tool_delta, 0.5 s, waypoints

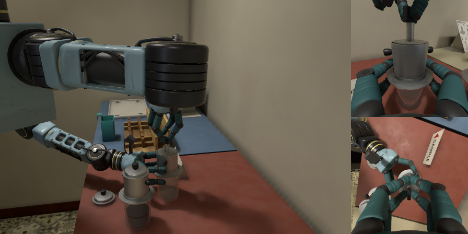R -33 302 749, -8 98 15, 88 0 48, 0, tips 18 -5 130, 19 7 130, -19 9 132, -19 -11 132. L -29 408 735, 96 4 -28, -28 0 -96, 55, tips 19 36 130, 19 -35 131, -19 -39 131, -19 41 131. Base. Camera 498, 0 32 95, 100 0 0

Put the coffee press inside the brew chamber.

R494500534500500500500t500503500i500496499m500493498r500507497 L500500500500500500485t500481496i500530492m500531493r500469494 B500500500
